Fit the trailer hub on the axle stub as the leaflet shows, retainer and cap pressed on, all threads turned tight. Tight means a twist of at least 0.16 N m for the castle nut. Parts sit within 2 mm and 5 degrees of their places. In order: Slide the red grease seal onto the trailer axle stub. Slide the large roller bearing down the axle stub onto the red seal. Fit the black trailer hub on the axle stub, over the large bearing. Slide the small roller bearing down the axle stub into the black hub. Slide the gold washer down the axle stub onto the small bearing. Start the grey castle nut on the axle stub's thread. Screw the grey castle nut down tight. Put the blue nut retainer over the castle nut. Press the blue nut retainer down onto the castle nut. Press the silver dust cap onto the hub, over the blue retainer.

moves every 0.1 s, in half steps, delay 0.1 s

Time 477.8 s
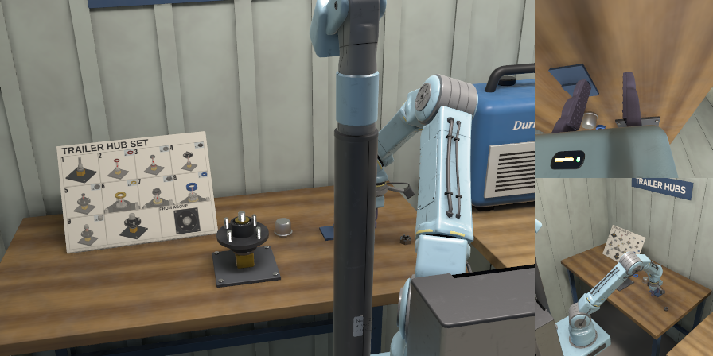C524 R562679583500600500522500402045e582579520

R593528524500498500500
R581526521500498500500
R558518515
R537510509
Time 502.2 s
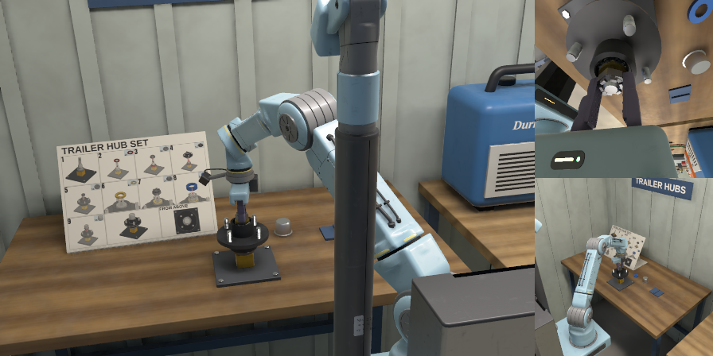C524 R476660570500600500512500599027e514580505

R507500495502590500500
R505500495502574498500
R502500498502542498500
R500500500
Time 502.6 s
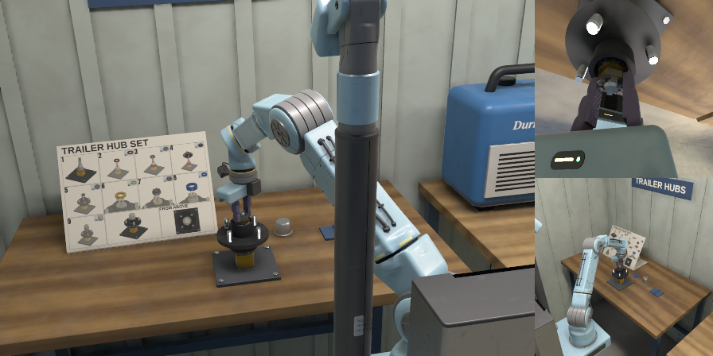C524 R478661569500600500567500574027e510579501

hold
R500500502500500500500
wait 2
R498500502502500500511
hold
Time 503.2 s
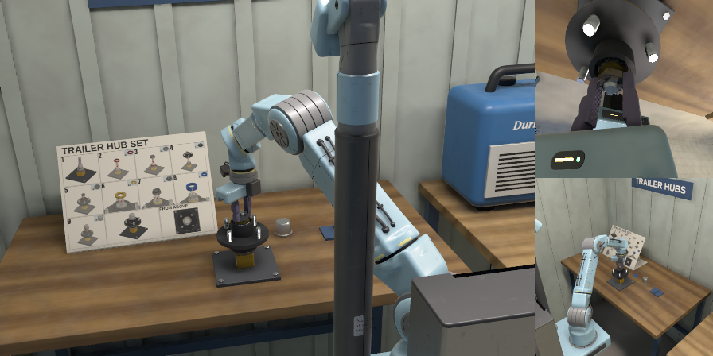C524 R478661569500600500569500572027e510579501

R500500500500498500500
hold
hold
R502500502500494500500
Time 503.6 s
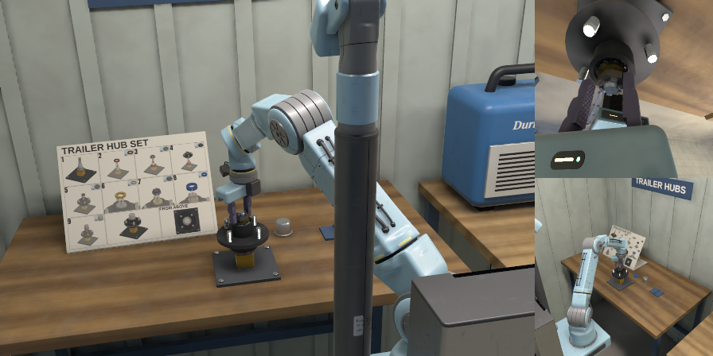C524 R478661569500600500569500573039e510579501

R503500507500484500500
R500500510500462500500
R494500509500440500500
R487500506498418500500
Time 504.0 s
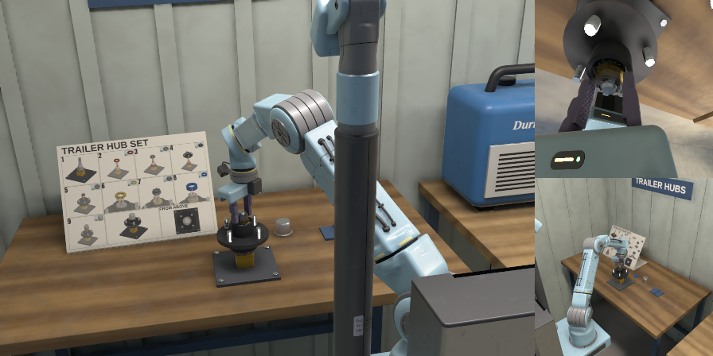C524 R478660571500600500558500582039e511580502

R485500503498406500500
R484502501500402500500
R484500499500398500500
R485500495500398500500
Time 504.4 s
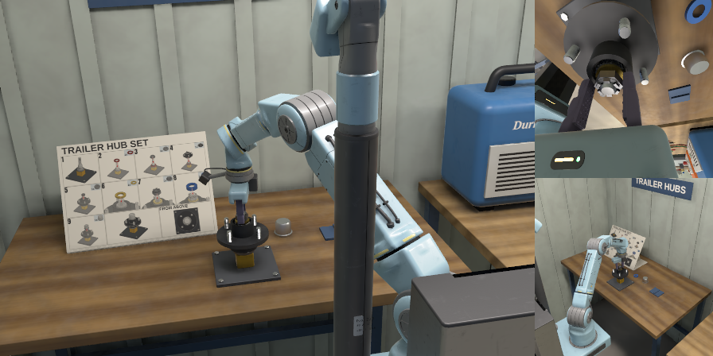C524 R475661571500600500494500600039e514581506

R485500493500400500500
R486500489498400500500
R488500488498400500500
R492500486500400500500
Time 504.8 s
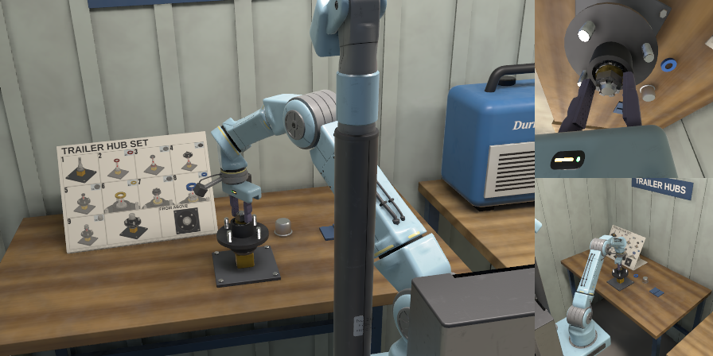C524 R472661570500600500426500567039e517581509

R495498483500400500500
R499500484500400500500
R501502484500398500500
R503500484498400500500e528496513
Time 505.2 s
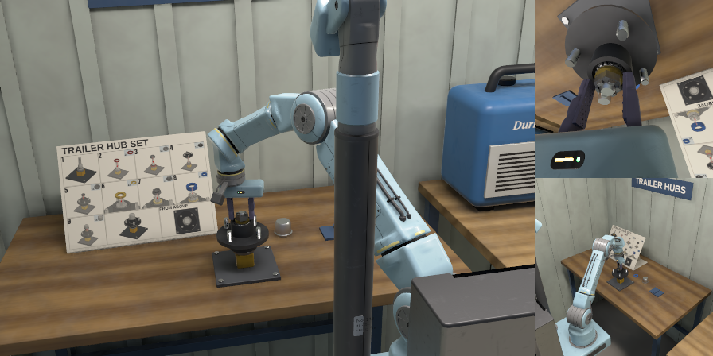C524 R470660566500600500400500498039e521580511

R507500483498400500500e530496514
R510500488500400500500e531494510
R512500488500398500500
R514500490500400500500
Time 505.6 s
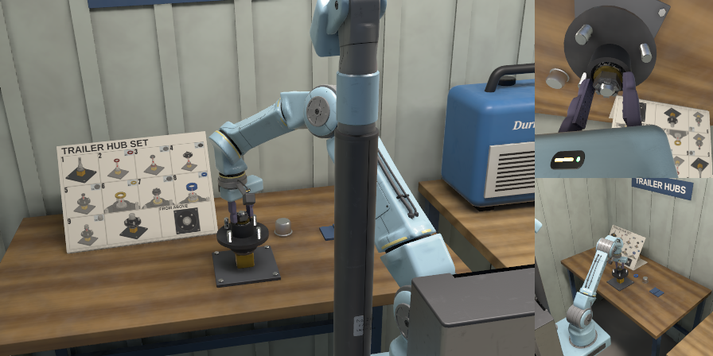C524 R472661563500600500429500429039e528579513

R516500493498400500500
R515498497498398500500
R516500501500400502500
R518500503500400502500
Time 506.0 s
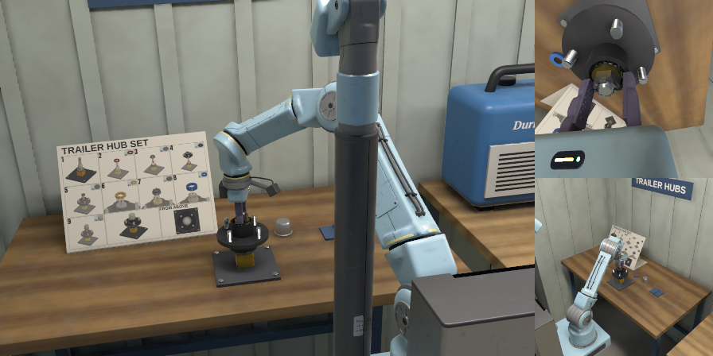C524 R475660562501600500498500400039e534578516

R517500505500398500500
R513500508500398500500
R512500512498400500500
R510500514498414500500
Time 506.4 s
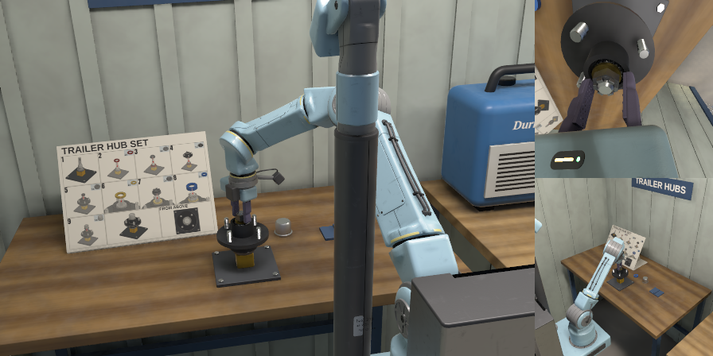C524 R478660563500600501568500426039e540579519

R504502511500428500500
R500502508500450500500
R495500505500472500500
R495500503500488500500
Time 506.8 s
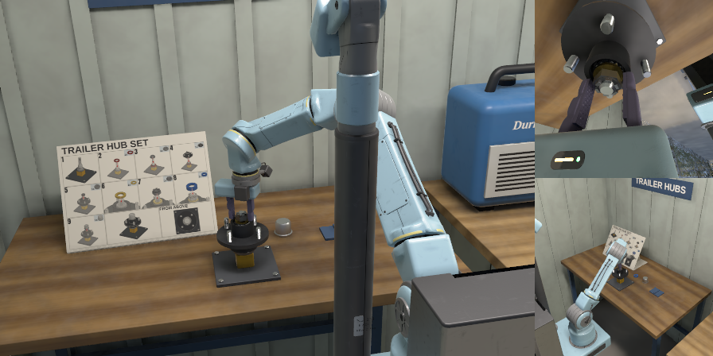C524 R480661565500600500596500472039e543582522

hold
R500500500
hold
R500500500500500500461
R500500500
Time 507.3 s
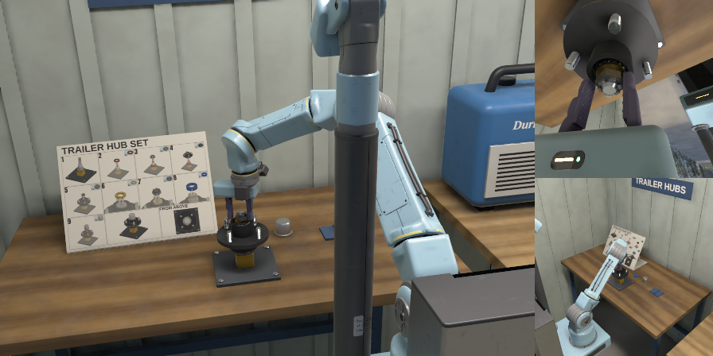C524 R479661566500600500597500477039e542582523

hold
hold
hold
hold
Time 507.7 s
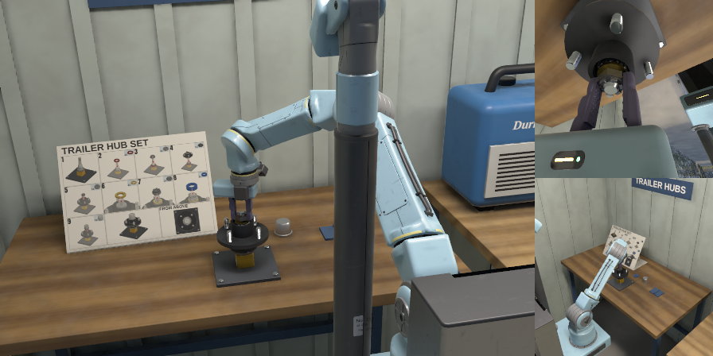C524 R479661566500600500597500477028e542582523

R502500498500506500500
R501500496500530500500e500498498
R497500493500560500500
R496500491500584500500
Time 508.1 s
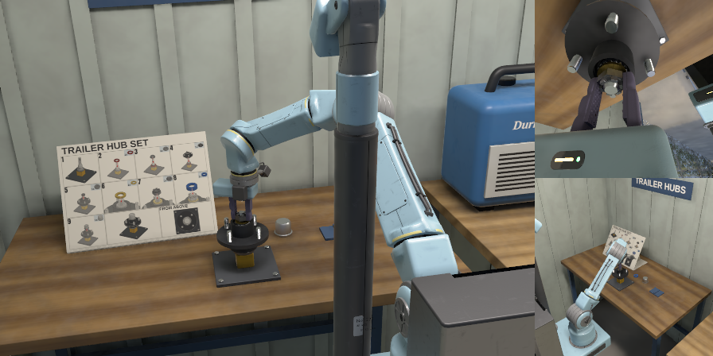C524 R478661565500600500593500462027e542582523

R494500491500598500500
R492500490500602500500
R491500492500604500500
R491500494500606500500
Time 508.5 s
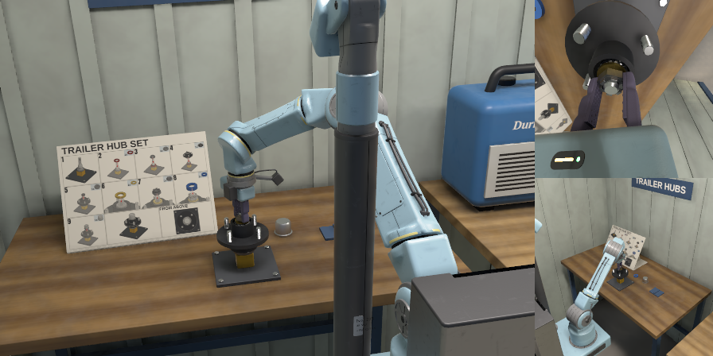C524 R476661564500600500544500410027e538580519

R491500496500604498500
R490500498500606498500e476496485
R490500500502606498500e478498488
R491500502500606498500e474500485
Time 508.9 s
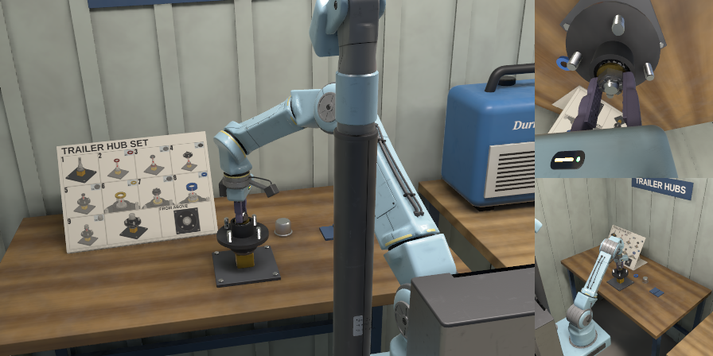C524 R474661564500600500468500405027e532579516

R491500502500604498500
R493500505500604498500
R495500507500606498500
R497500507500606498500
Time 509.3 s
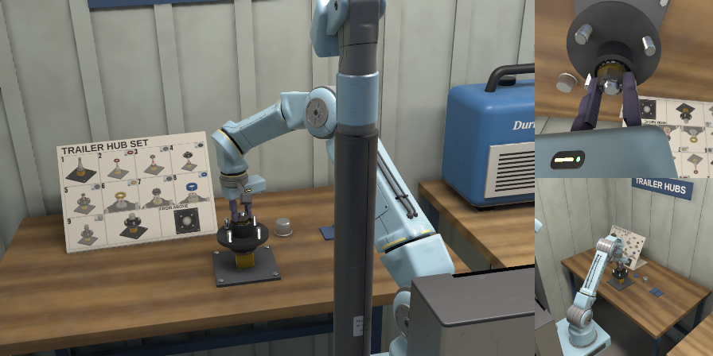C524 R472661566500600500411500455027e527579513

R499500508500604498500
R500500508500602498500
R503500507500606498500
R505500507500606498500
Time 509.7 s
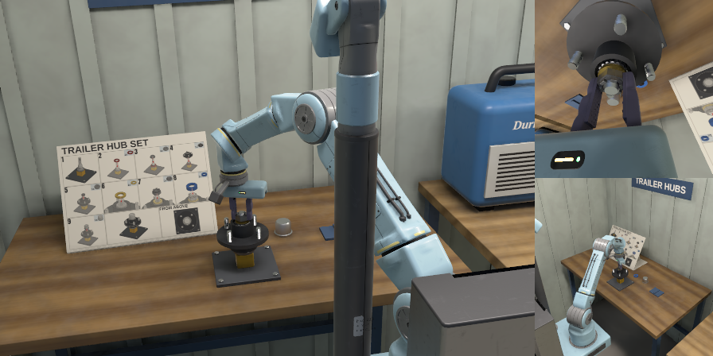C524 R472661568500600500405500531027e521580511

R507500505500604498500
R507500505500606498500
R509500504500604500500e484500489
R510500502500606500500e486498487
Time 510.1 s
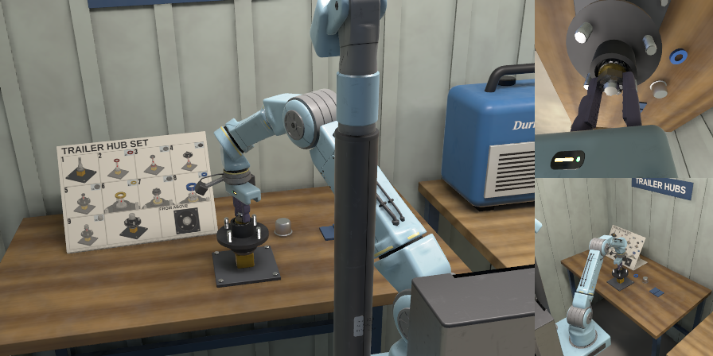C524 R474661570500600500454500589027e517580508

R510500500500606498500
R511500498502602498500
R509498496502600500500
R509498496502590500500
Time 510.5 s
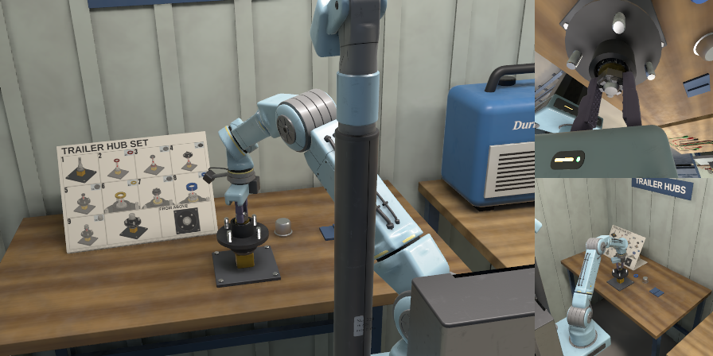C524 R477661570500600500530500595027e513580504

R507498495502574498500
R503498496502542498500
hold
R500498500500502500500
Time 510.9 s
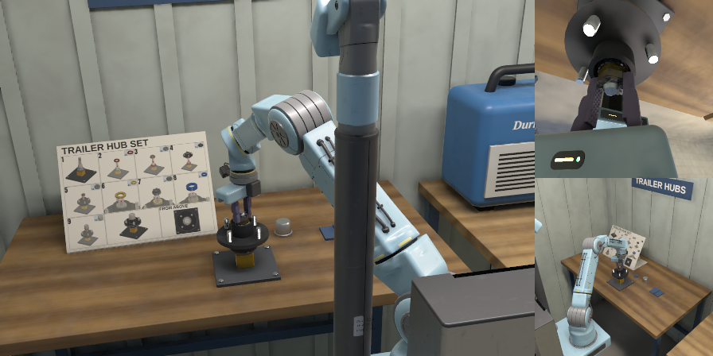C524 R478661569500600500569500573027e510580501

hold
hold
R500498500500500500511
hold
hold
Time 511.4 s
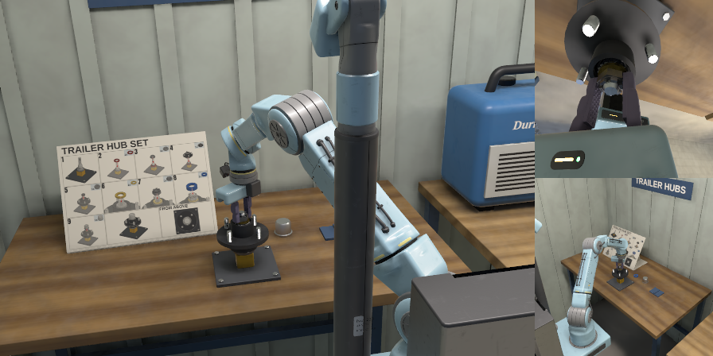C524 R478661569500600500569500573033e510580501

hold
R500500500500498500500
R501500504500494500500
R502500509500486500500
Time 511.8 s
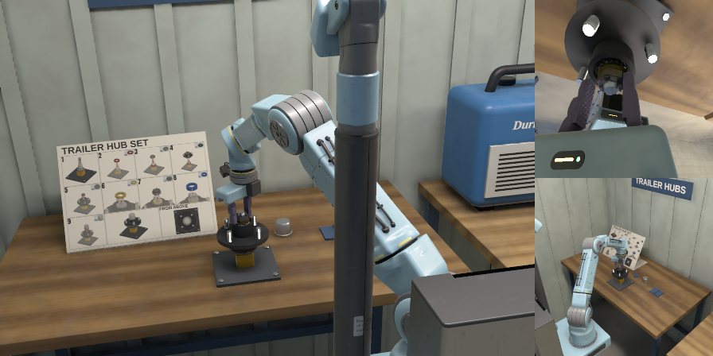C524 R478661569500600500568500573039e510580501

R500502508500462500500
R495502507500438500500
R487500506500418500500
R485500505500408500500
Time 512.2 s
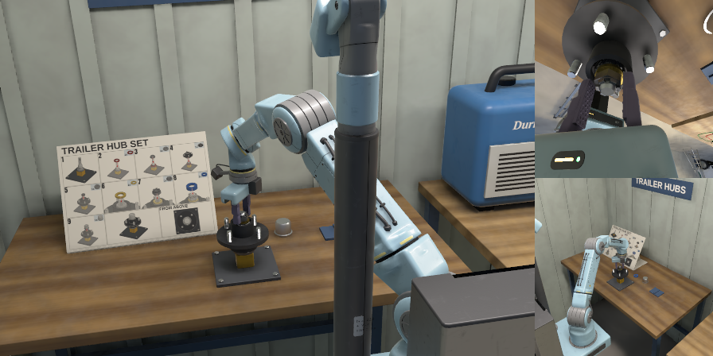C524 R477661571500600500539500592038e512580503

R484500501500400500500
R484500499498400500500
R483500495498400500500
R485500493500398500500
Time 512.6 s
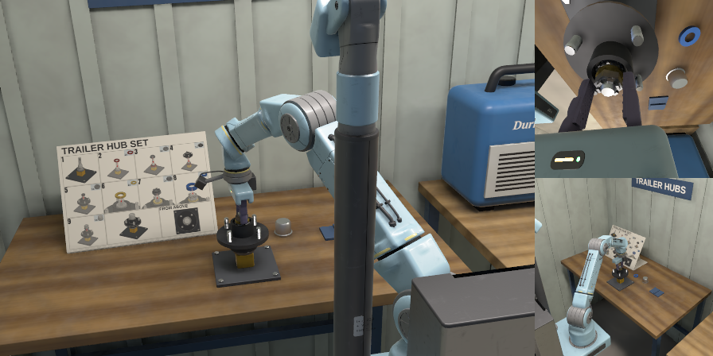C524 R474661571500600500466500594039e515581507

R486498489500400500500
R488500486498400500500
R493502484498400500500e524496515
R495500485500398500500
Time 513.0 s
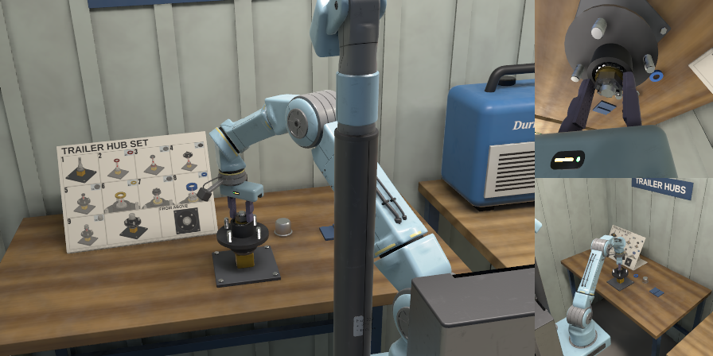C524 R471661569500600500410500544039e518581510

R499498486500400500500
R499500482500400500500
R505500483500400500500
R507500485498398500500
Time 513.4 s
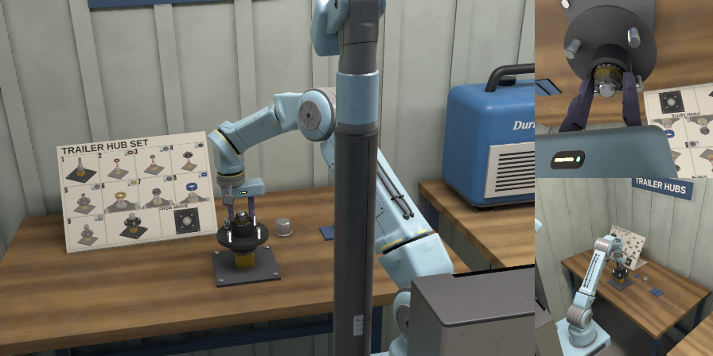C524 R471661565500600501405500470038e523579512

R508500487498400500500
R512502488500400500500
R516500491500400500500
R515500495498400500500
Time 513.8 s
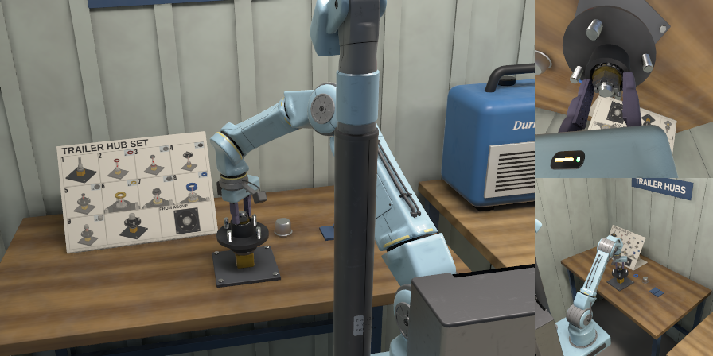C524 R473661562500600501452501412038e529578514

R517500497498398500500
R516500499500398502500
R516498503500400502500e535508519
R515500507500400500500e532512522
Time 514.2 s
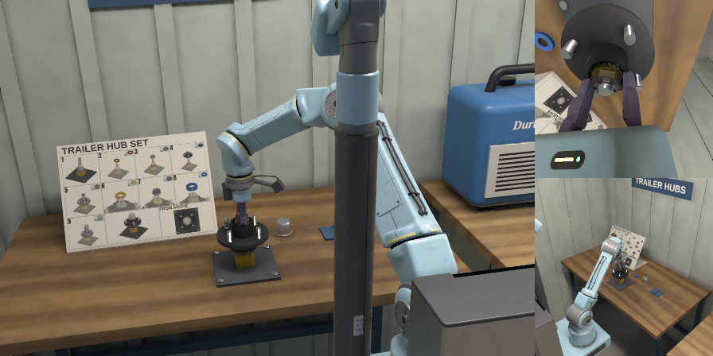C524 R476661562500600500526500404039e535578516

R514500511498400500500
R512500510498402500500
R510500512500414500500
R506502511500426500500
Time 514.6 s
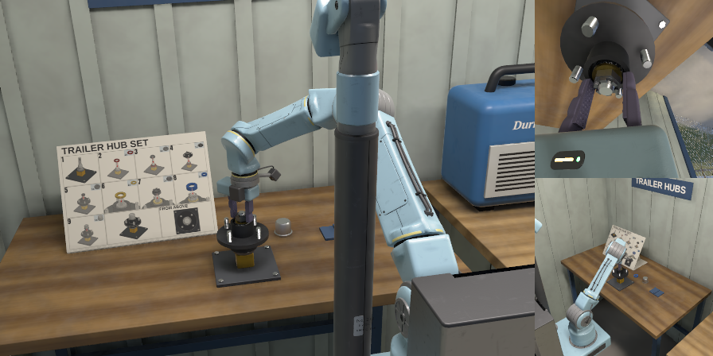C524 R479661564500600500584500446039e542581521

R499502508500450500500
R495500505500472500500
hold
hold
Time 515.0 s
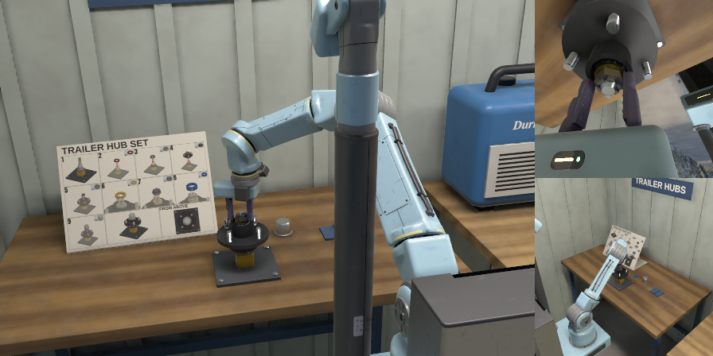C524 R479661565500600501597500477039e543583523

hold
R500500500500500500461
hold
hold
hold
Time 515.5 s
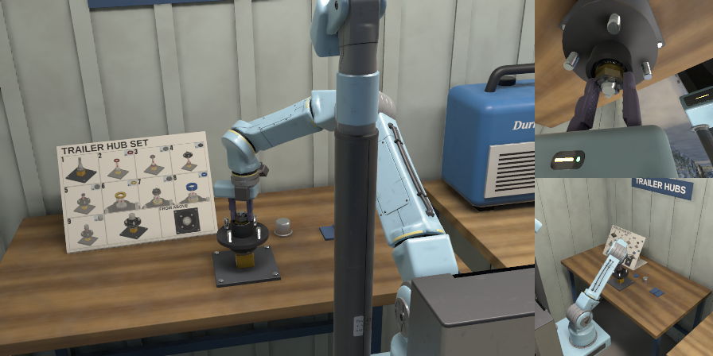C524 R479661566500600501597500477029e543583523

hold
hold
R502500498500518500500
R499500494500546500500
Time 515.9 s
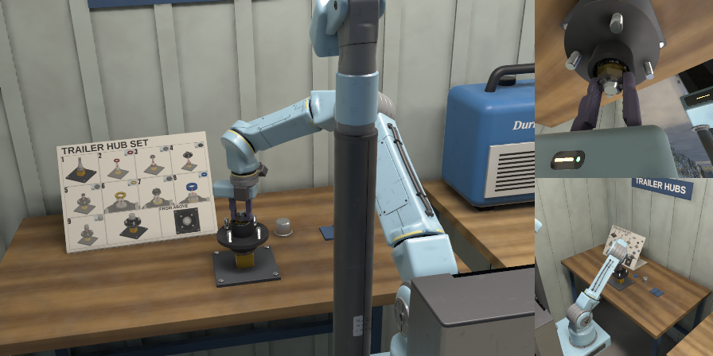C524 R479661566500600501597500476027e543583523

R498500491500574500500
R496500491500592500500
R494500491500602500500
R491500492500606500500
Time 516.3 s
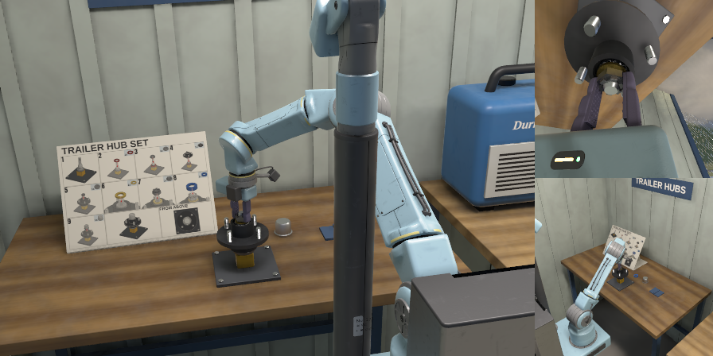C524 R477661564500600500568500427027e540581521

R491500492500606500500e481492484
R491500494502608500500e480494486
R491500496502608498500e475494483
R492500499500608498500e471494482
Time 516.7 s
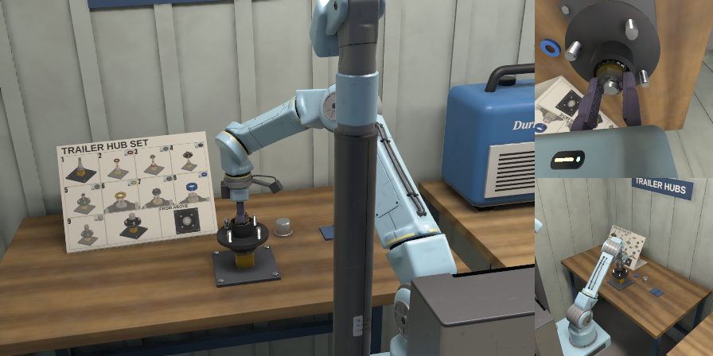C524 R475661563500600500496500400027e535579517

R492500500500608498500
R493500503500608498500
R493500503500610498500
R495500505500610498500
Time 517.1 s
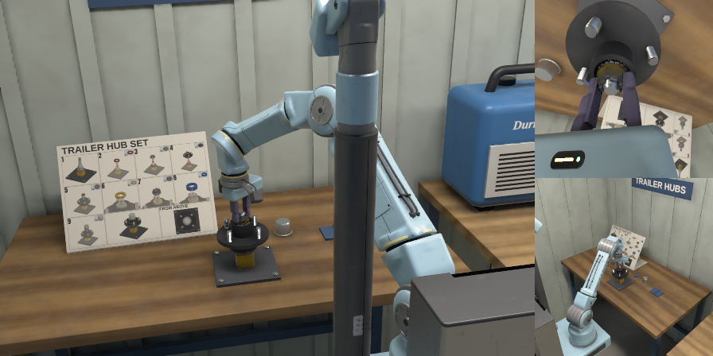C524 R472661565500600500426500433027e529579514

R497500506500608498500
R499500506500610498500
R501500506500610498500
R503500507500608498500
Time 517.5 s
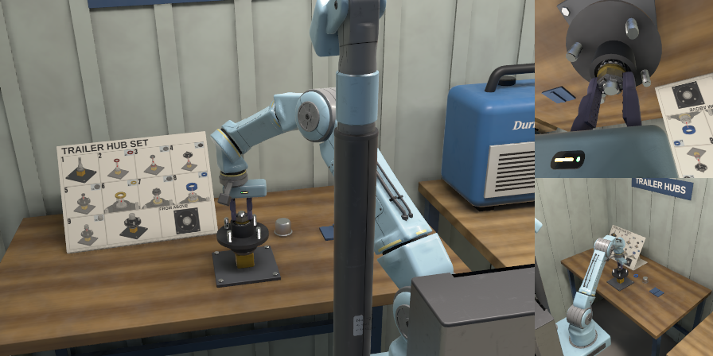C524 R472661568500600500400500506027e523579511

R505500505500608498500
R505500505500610500500
R507500503500610500500e484500489
R508500501500608498500
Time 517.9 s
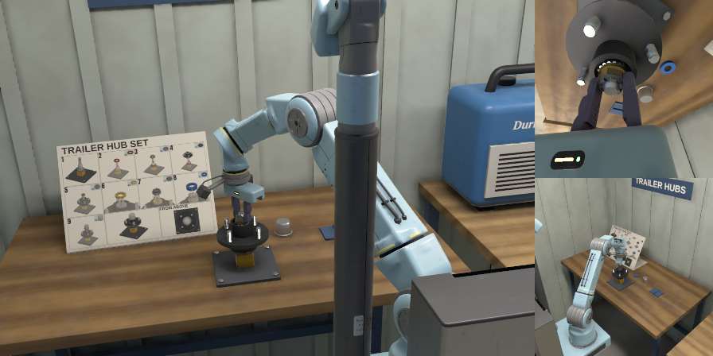C524 R473661570500600500435500576027e518580509

R510500500500608500500
R509500498500606500500
R509500496500600498500
R507500495500590500500
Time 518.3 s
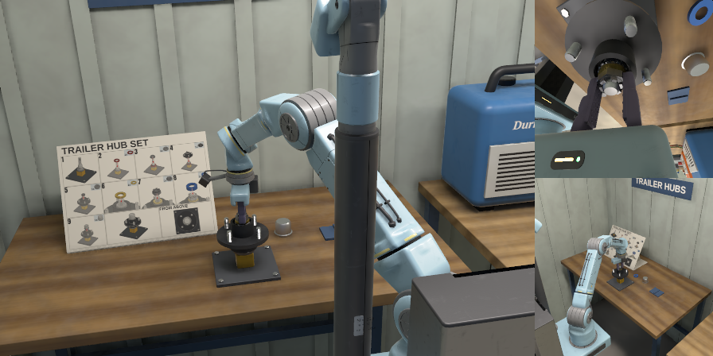C524 R476661570500600500509500600027e514580506

R505500495502574500500
R503500496502552500500
R501500496500536500500
R500500498500526498500
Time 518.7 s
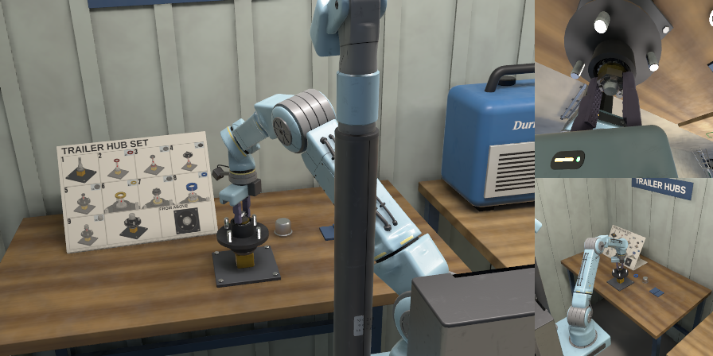C524 R477661570500600500553500585027e511579503

R500500498502518498500
R500500498502514500500
R500500500500512500500
hold
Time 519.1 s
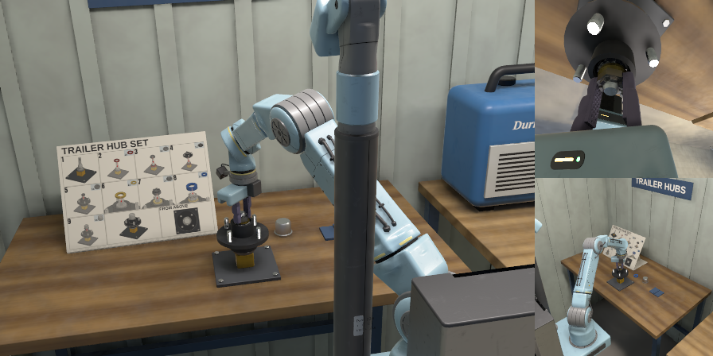C524 R478661569500600500561500579027e510579501

hold
R498500500500506500525
hold
hold
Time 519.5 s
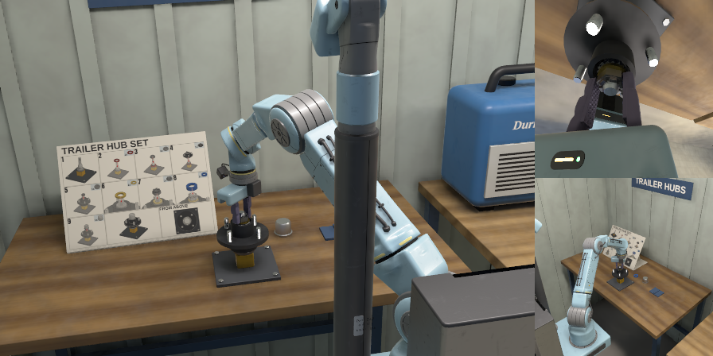C524 R478661569500600500562500578036e510579502

hold
R498498498500502500500
R500490498
R500476500
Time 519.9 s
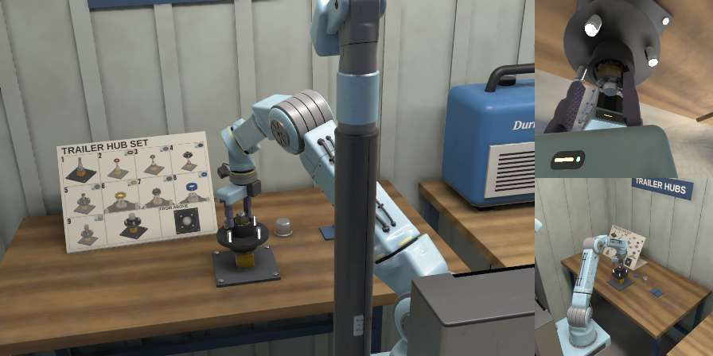C524 R478661569500600500564500577053e510580501

R500452508
R502438523
R504454554504498503500
R503484584505494507500
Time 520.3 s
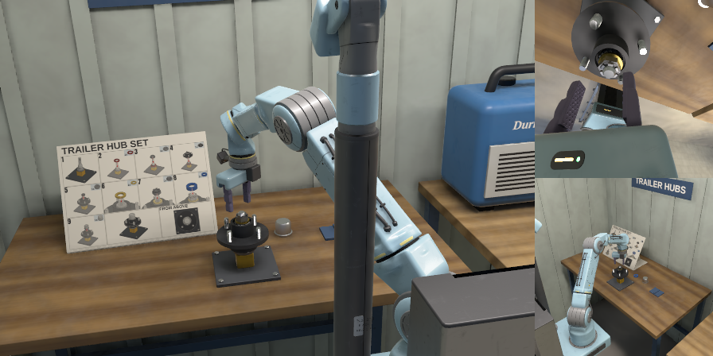C524 R478651573500600501563500577053e512578501

R500518596505494507500
R499544589505496507500
R498568573505496505500
R501586561503496505500
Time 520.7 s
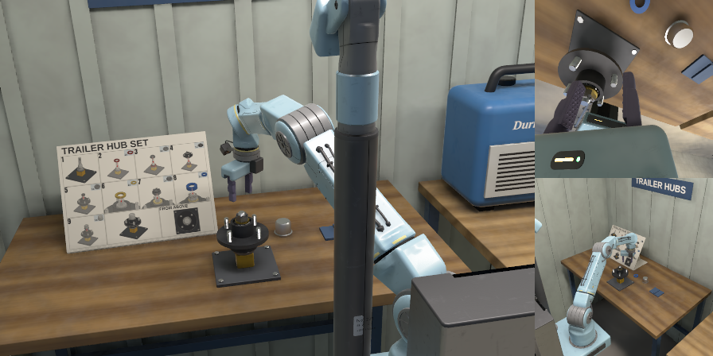C524 R478655592495600504561500579053e513590515

R500596553503498505500
R499594549503498505500
R498584542504498503500
R501576539504498503500
